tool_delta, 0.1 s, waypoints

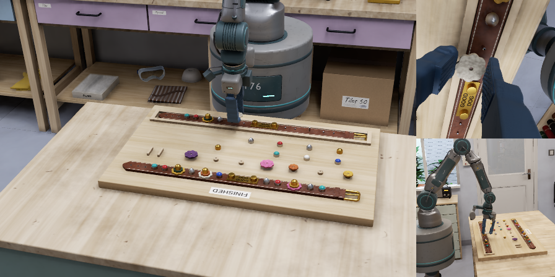R 57 814 1508, 6 98 19, 27 -20 94, 33. Camera 888, -2 51 86, 100 3 0

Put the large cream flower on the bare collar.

R500509506500500500497
